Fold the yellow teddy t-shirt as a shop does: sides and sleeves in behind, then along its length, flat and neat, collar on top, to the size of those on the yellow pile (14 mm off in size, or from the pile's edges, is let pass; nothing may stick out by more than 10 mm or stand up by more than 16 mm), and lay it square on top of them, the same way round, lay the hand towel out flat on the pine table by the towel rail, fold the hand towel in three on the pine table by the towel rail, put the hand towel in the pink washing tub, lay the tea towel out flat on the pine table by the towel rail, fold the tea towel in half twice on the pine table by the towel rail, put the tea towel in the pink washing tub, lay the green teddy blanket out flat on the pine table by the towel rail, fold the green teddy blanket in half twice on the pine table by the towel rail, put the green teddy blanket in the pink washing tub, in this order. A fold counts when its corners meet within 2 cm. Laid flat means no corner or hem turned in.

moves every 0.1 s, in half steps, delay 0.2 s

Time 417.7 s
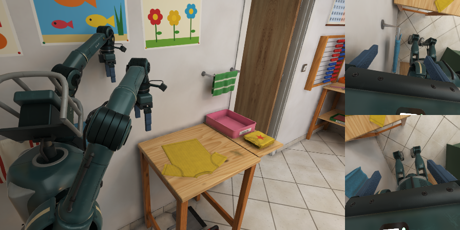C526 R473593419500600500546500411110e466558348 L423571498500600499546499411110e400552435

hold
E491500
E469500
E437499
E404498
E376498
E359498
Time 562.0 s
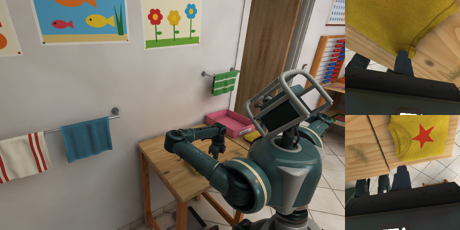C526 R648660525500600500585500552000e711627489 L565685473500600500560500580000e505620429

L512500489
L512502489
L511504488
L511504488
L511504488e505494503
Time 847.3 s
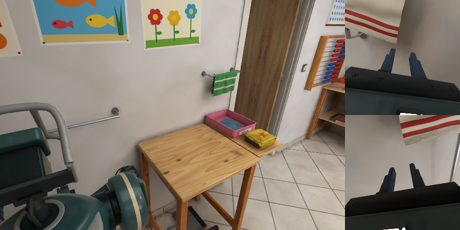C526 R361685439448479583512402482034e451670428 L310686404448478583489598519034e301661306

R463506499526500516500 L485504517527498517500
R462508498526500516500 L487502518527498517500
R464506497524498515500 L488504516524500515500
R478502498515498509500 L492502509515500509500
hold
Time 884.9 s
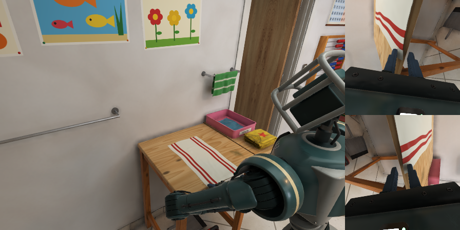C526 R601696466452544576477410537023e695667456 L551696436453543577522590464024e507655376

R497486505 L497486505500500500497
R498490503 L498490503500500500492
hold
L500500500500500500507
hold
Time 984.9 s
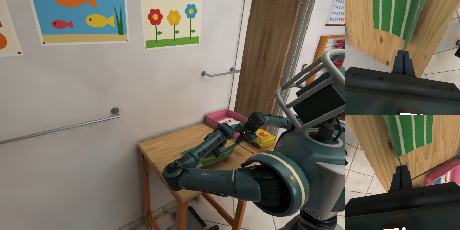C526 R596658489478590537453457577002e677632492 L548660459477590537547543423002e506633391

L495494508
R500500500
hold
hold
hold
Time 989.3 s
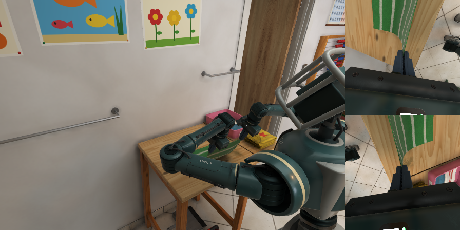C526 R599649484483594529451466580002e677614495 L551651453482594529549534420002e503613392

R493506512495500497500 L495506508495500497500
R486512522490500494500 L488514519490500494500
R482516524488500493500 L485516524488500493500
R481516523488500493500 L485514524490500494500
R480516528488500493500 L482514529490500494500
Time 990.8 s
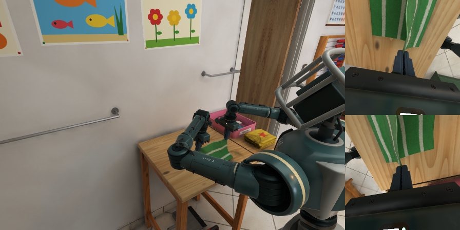C526 R584665507497600505448494585002e659620494 L537666476497600505552506415002e511619404

R475542536497500498500 L477540537
R478540536497500498500 L479540534497500498500
R479538534497500498500 L480538532
R480536532 L483536532496500500500
R481534530498500499500 L483534532
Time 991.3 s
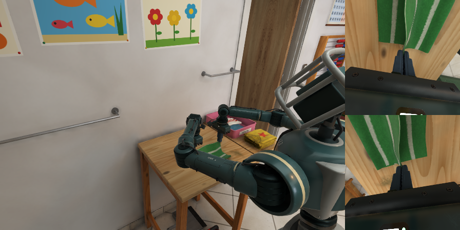C526 R578675516499600502448498585002e651622492 L532676484500600502552502415002e516623409

R484528525 L484530525498500499500
R488522519 L488522519
R489518514500500500500 L490518515
R491516514 L493516515
R494510510 L495510508
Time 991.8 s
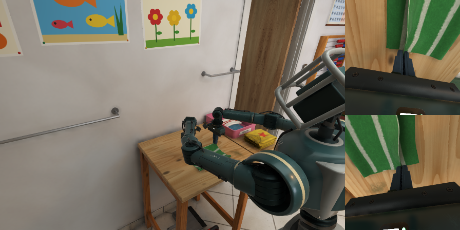C526 R574683523500600500448500585002e641625489 L528684491500600500552500414002e524625416

L498502503
hold
hold
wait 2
R498504506 L498506503
R496510514 L496512507
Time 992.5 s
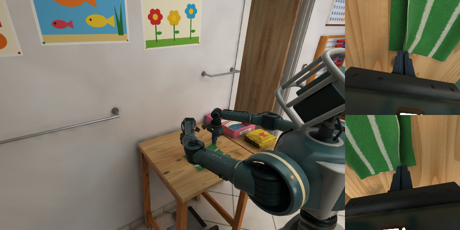C526 R573685524500600500448500585002e638625487 L527686493500600500552500415002e527625418

R495514516 L496514510
R493512515 L495512508
R495510511 L496510507
R497508508 L497510505
R498510506 L497510505
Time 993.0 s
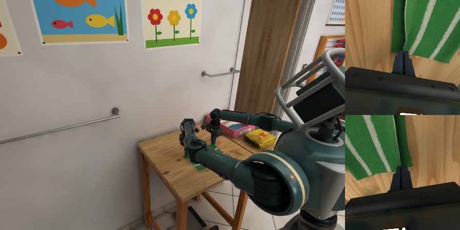C526 R572687527500600500448500585002e633625485 L526689494500600500552500414002e530626420

R498510506 L498508503
L497506501
hold
hold
L500500500
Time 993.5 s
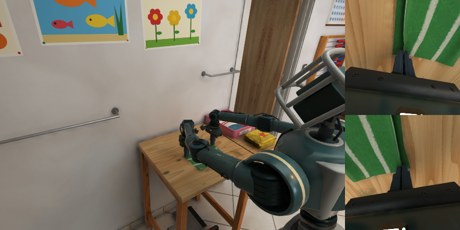C526 R571690529500600500448500585002e630625483 L525691495500600500552500415002e533626421

R499500502499500502510 L500500500500500500510
R499500502499500502509 L500500500500500500509
R498498499500500500515 L500498500500500500515
hold
R500496500500500500520 L500496500500500500520
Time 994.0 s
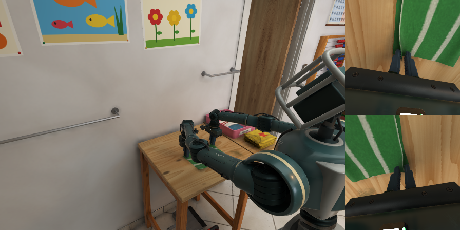C526 R571690529500600500448500585011e630625483 L525691495500600500552500415011e533626421

R502492501 L500492500
R500488500500500500513 L499488502500500500513
R500486500 L500486500
R500486500500500500508 L500484500500500500508
R501478498 L501478498
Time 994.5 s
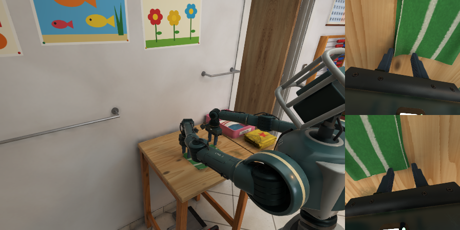C526 R571687529500600500448500585043e631625483 L525689495500600500552500414044e532626421

R502470497500500500506 L502470497500500500506
R504466498 L503468495
R502470497 L502470497
R502482497 L501480498
R501494498
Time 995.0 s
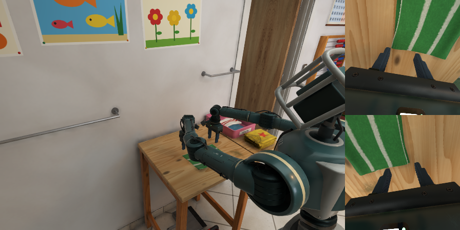C526 R572680529500600500448499585056e633622485 L525682495500600500552500414056e529623420

hold
hold
hold
hold
hold
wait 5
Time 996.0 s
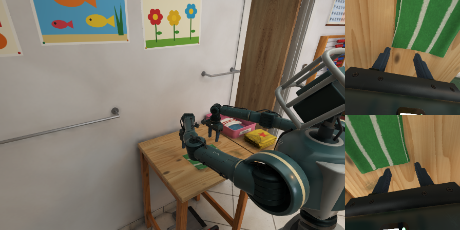C526 R572679528500600500448500585056e634621486 L525680494500600500552500414056e529622420

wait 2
R499496471498516499500e520502510 L496496500499514502500
R498492440497530498500e535506515 L491492499497528501500e501488503
R498490428497534498500e535506515 L489490498497534501500e501484503
R498488428497536498500 L489488498497536501500
R496490427494536498500 L489490498497536501500
R496490427494534498500 L491490499497534501500
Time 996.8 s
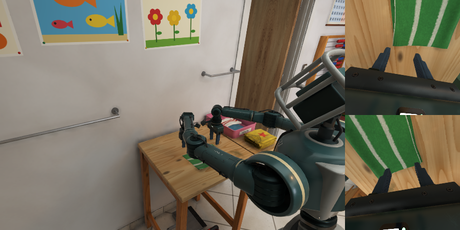C526 R571677516500600498466502594056e640622489 L524679494499600498534499406056e529620420

R497490430497534498500 L489490498497534501500
R496490431497534498500 L489492498499534502500
R484496443496534500500 L491496499500532500500
R472500454496532500500 L493502500500530500500
R466502460496530500500 L496504502499530502500
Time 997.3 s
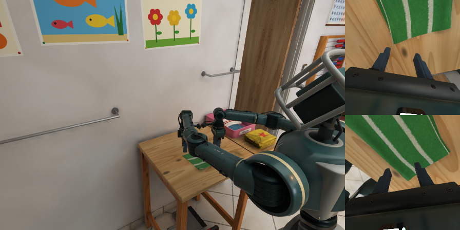C526 R570674497500600494498506600056e644625490 L521676494498600497502497400056e530618421

R468502461496530502500 L496504502501530503500
R470502462496530502500e479502492 L496504502502530501500
R467502463497528501500 L494504501500530500500
R465502462497528501500 L494504501500528500500
R468504461496530502500 L494504501501528503500
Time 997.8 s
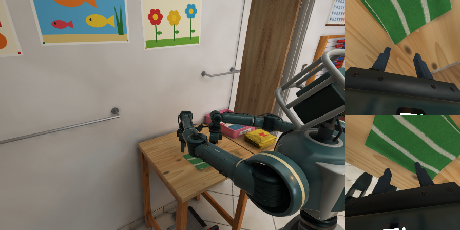C526 R561675487497599490526511596056e638627487 L520677494497600498474497404056e529619421

R470504462496530502500 L494504501501530503500
R467504463497530501500 L496504502500530500500
R466506471499530502500 L499508502500530500500
R466512479498530503500 L503514499502530501500
R467514481498530503500 L503516499502530501500
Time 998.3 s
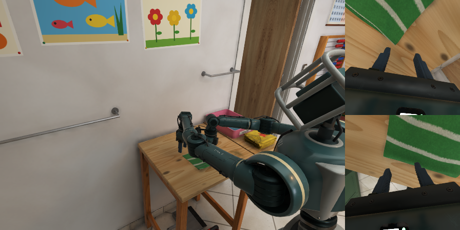C526 R552676476493599488551514585056e632629483 L519678495496600499448496414056e529619421

R467514481498530503500 L503516499502530501500e492502495
R468514480498530503500 L506516499502530501500
R468514483498530503500 L506514499502530501500
R468516483499530502500 L504516498499530502500
R470514484499526502500 L503514499500528500500
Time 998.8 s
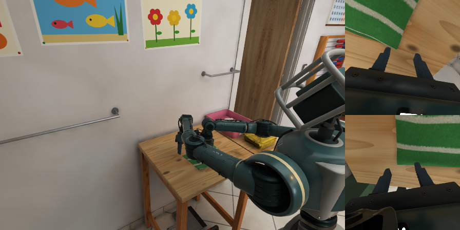C526 R543679471487598488573517566056e626632479 L520682494495600501426497432056e527621419

R481508488501516503500 L503508499500516500500
hold
L502500501
hold
hold
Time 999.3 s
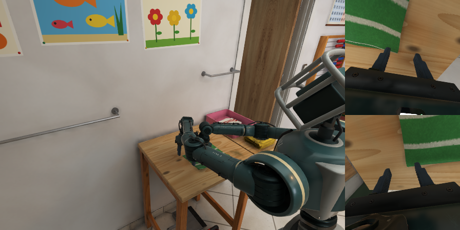C526 R538682468484598490582519554056e622633475 L520685494494600502417496445056e527622419

R500512500 L499512502
R500522500 L499522502
R499528497 L499528502
R499526497 L496526502
R501520498 L497520501
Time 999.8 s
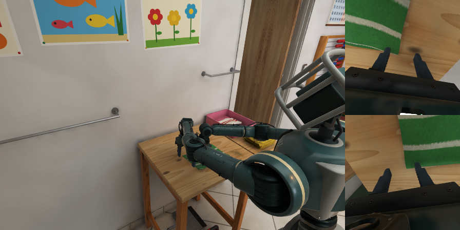C526 R538685468484598490582519554056e622634475 L520688495494600502417496445056e528623419

R500516500 L499514502
R500514500 L502514501
R500512500 L502512501
L500508500
R500502500
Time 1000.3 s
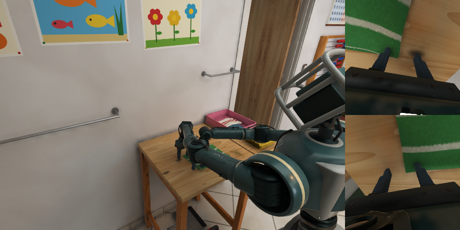C526 R538690468484598490582519554056e622637474 L520693495494600502417496445056e530626420

hold
hold
R500504500 L498504499
R500506500 L498506499
R500506500
hold
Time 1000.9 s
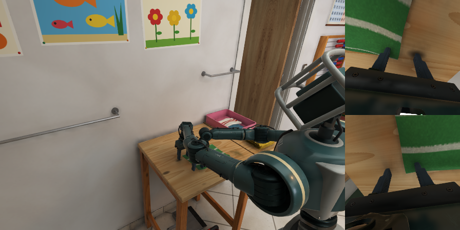C526 R538691468484598490582519554056e622637474 L520693495495600502417497445056e530626420

hold
R511504493498492499500e509498508 L501506487500492500500
R523504486499484497500 L505506473500484500500
R528504482501480498500 L508506465497480501500
R529504480501480498500 L509506463497480501500
R532504482499480497500 L511506464497480501500
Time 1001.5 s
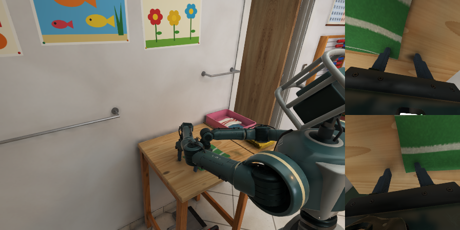C526 R541691466486598489578518561055e624637475 L521693491495600503421497439056e526627417

R533504485499478497500 L512506465498478499500e471498475
R533504485499478497500 L514506466498478499500e474498477
R533504485499480497500 L514506466497480501500
R534504488499480497500 L516506467496480500500
R532504490501480498500 L517506466497478498500
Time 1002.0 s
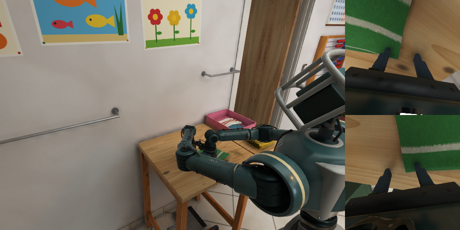C526 R549691462489599488564516575055e629639478 L524693483495600502434498425056e518627410

R534504491501480498500 L519506467498478499500
R534504491499480497500 L517506468497480501500
R535504494499480497500 L519506470496480500500
R534504495499478497500 L521506471497480498500
R534504495501478498500 L521506471498478499500
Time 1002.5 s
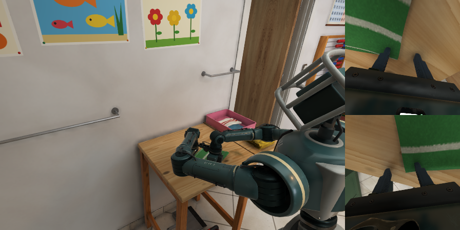C526 R558691459492599488550514586055e635640481 L529693475495600500450497414056e513629404

R534504495501480498500 L521506471497478501500
R534504498499480497500 L523506472496480500500
R536504499499480497500 L526506474497480498500
R535504501501480498500e525492513 L526506474498478499500
R532504501501482498500 L522506476498480499500
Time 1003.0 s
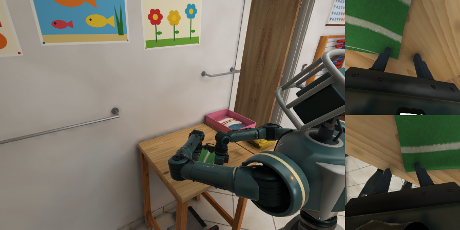C526 R566691458495599488532512594055e641640484 L534693468496600499467497406056e511630400

R521504501499488497500 L514506485497488501500
hold
R504504500 L502506497
hold
R504504500 L502506497498498499500
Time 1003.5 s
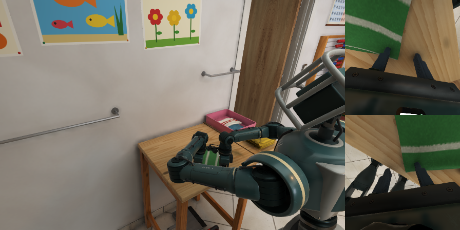C526 R571692458497599489521511597055e645638486 L538693464496600498478498402056e510631398

R515504502500492500500 L511506490497492498500
R527504505501484498500 L522506483497484498500
R533504507501480498500 L527506479497480501500
R533504507501480498500 L527506479497478501500
R532504509501480498500 L529506480498478499500
R533504511499480497500 L530506483497480498500
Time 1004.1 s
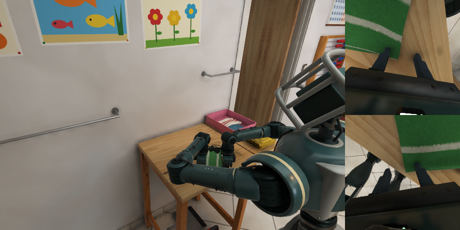C526 R576692459498600491512510599055e648638487 L542693462497600498488498401056e509632397

R533504511499480497500 L530506483497480498500
R532504513501480498500 L530506483498478499500
R532504513501480498500 L531506484497478501500
R531504515501480498500 L532506487496480500500
R530504516501480498500 L532506490497480498500e508504510
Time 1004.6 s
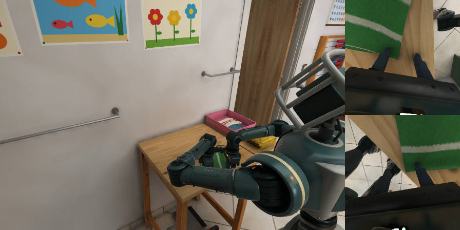C526 R583692462500600492492508599055e655637489 L550693458499600498507498400056e510634396

R529504518501480498500 L531506489498478499500
R528504520501480498500 L532506490498478499500
R528504520500480500500 L533506492497480498500
R527504521500480500500 L532506494497480498500
R527504521501480498500 L532506494497480498500
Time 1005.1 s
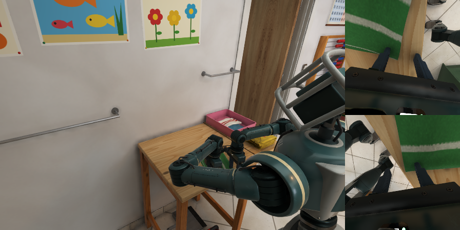C526 R591692466501600495474505596055e662635491 L558693455500600498526498404056e512636398

R526506523501480498500 L534506495498478499500
R525506525501480498500 L534506498498478499500
R523506527501480498500 L533506500497480498500
R520506524501482498500 L531506500497482498500
R515504517 L520506498498488499500
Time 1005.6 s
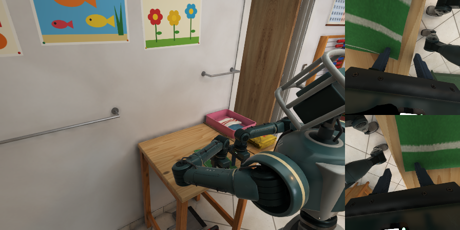C526 R597692471501600496456504589055e669633492 L566693455501600498544498410056e515639401

R507504507498496499500
hold
L501506498
R503506502503502499500 L501508498500500500500
R507510500513502506500 L505510496510500506500
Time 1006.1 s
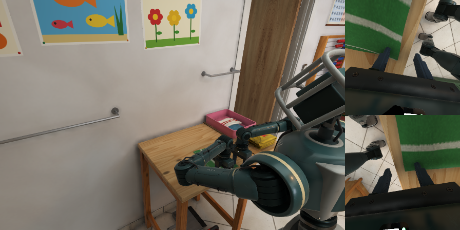C526 R599692474501600497447503585056e672632492 L570693455501600498552498415056e517640403

R513514499525502513500 L511514493522500514500
R515514495532500517500 L515516491529500518500
R517514492532500517500e524506496 L515516491530500519500
R515514491532500517500e519508496 L513516491530500519500
R514514492530502519500 L513514491529500518500
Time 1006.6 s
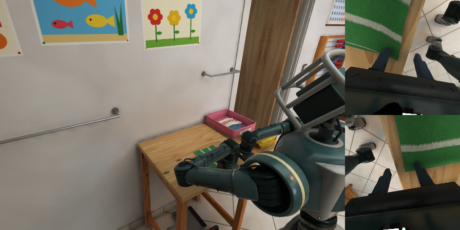C526 R601694474492599513448484584056e676633492 L572694454492599513551516416056e517641402

R514514492530502519500 L513514491529500518500
R514512492532500517500 L513512491529500518500
R511510493528500515500 L510512492528500515500
R509508494524502515500 L506510494525500513500
R508508495522502514500 L505510496522500514500
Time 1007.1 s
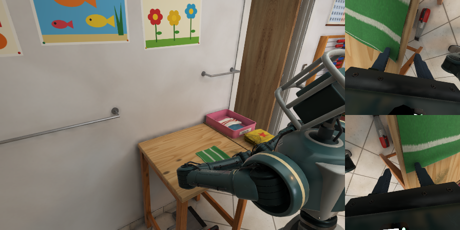C526 R605696471473586543455449573056e681638489 L575697452474586543545551426056e520646402

R507508497524500515500 L508510495522500514500
R508508495524500515500 L508508495522500514500
R508506495524500515497 L508508495524500515497e521512511
R507506497527500517500 L504508498527500517500
R505506496530500519497 L504508498529500518497
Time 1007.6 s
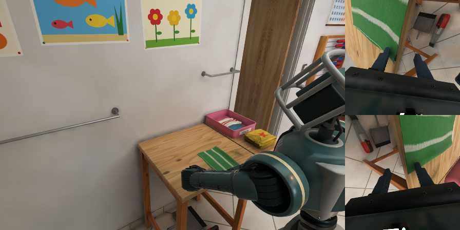C526 R606698470464572559463430561056e682644486 L576698452464572560538569439056e524649403

R505504496532500517500 L504506498530500519500
R505504496530500516500 L504506498529500518500
R504502498519500512500 L504504498517500511500
hold
L501502498500500500500
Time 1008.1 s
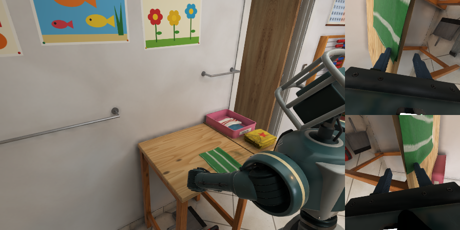C526 R608699469454547575475412540052e681652482 L577699451454546576524589460052e531653406

hold
hold
R499494502500500500490 L499496502498500499490
R498488503500500500480 L498490503500500500480
R497484505 L497486505500500500500
R497484505500500500485 L497484505500500500473
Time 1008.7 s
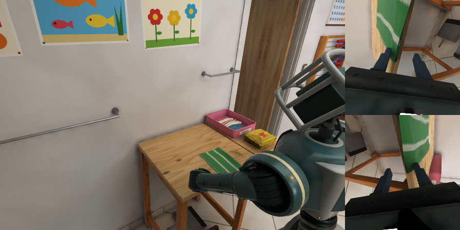C526 R608698469453544577477410537049e681652481 L578699451453544577523590463052e531654406

R497486505 L497484505
R498486503500502500492 L498486503500500500470e497488508
R498486503 L498486503
R498486503500500500493 L498486503500500500483
R498490503 L498490503
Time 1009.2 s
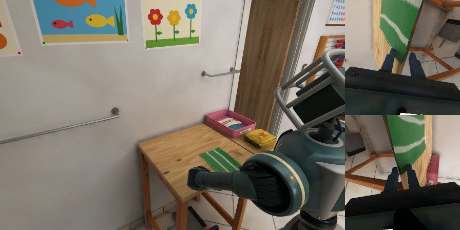C526 R607694471453544577477410537017e681651482 L577695452453544577523590463028e530652407

R499494502500500500497 L499494502500500500496
hold
R500498500500500500495 L500498500500500500495
R500498500 L499498502
R499498502 L499498502
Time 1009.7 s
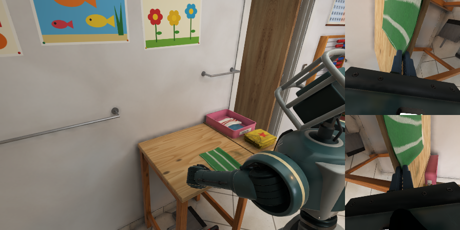C526 R607692471454544577477410537004e681650483 L576693453453544577523590462005e530650408

hold
hold
hold
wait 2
R498490503495500497500 L498488503495500497500
R496478507490500494500 L496478510490500494500
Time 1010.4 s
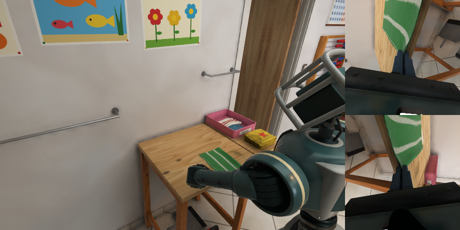C526 R606691471453544577477410537002e681650483 L576692453453544577523590462002e529650408

R494472510488500493500 L494474510488500493500
R494472513488500493500 L494472510488500493500
R492468516483500489500 L493468515483500489500
R491464518478500486500 L491464518480500487500
R490462520476500485500 L490462520476500485500
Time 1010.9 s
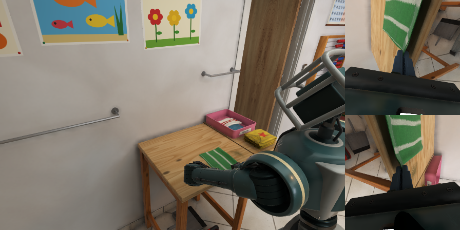C526 R605685474456554572472416546002e683645485 L575686455456554572528584454002e526646407

R490462520476500485500 L490460520476500485500
R487464525475500484500 L490462524475500484500
R484466530473500483500e497448517 L486464529472500485500e484466507
R484466533471500482500 L485466531472500485500e489466507
R484468533471502482500 L484466533473500483500e491470506
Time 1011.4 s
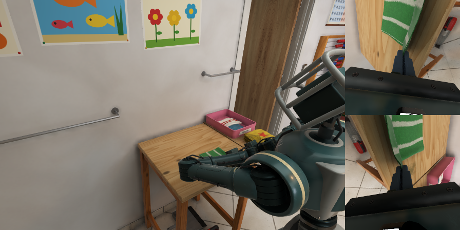C526 R602675480465574558461433563002e683634490 L572676461465574557539567437002e521639407

R482476536471502482500 L482474536473500483500
R479482541473500483500 L480482539473500483500
R478484543472500485500 L481484542473500483500
R481488542472500485500 L482488540473500483500
R479500541475500484500 L482500540476500485500
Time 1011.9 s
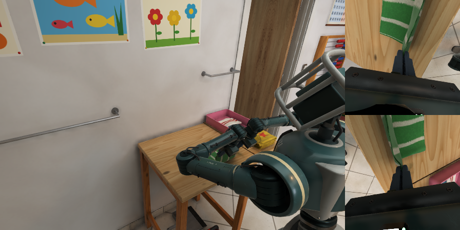C526 R597668490479591536453458577002e680624493 L567669471478591536547542422002e519632409

R478516543478500486500 L481516542481500486500
R478524543481500488500 L479522541481500488500
R479524541481500488500 L480524539481500488500
R481528538485500490500 L481528538485500490500
R483532534488500493500 L483534534488500493500
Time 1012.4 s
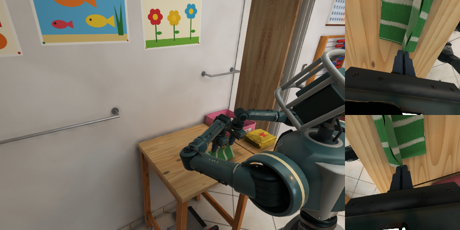C526 R591670502491598515449482584002e672622494 L562671482491598515551518416002e523630414

R485536531488500493500 L485536531488500493500
R485534531488500493500 L485534531490500494500
R487530528492500495500 L487528525493500496500
R489526521497500498500 L489526521495500497500
R491524518498500499500 L491524518497500498500
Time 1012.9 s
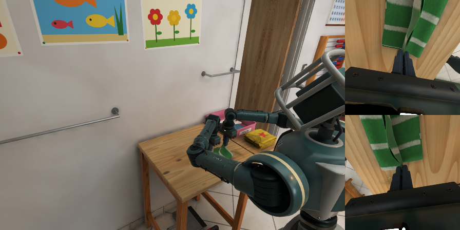C526 R586679511499600503448497585002e662625494 L558680491499600503552504415002e531630419

R492522516497500498500 L490522515496500500500
R494514510 L494514510
hold
hold
hold
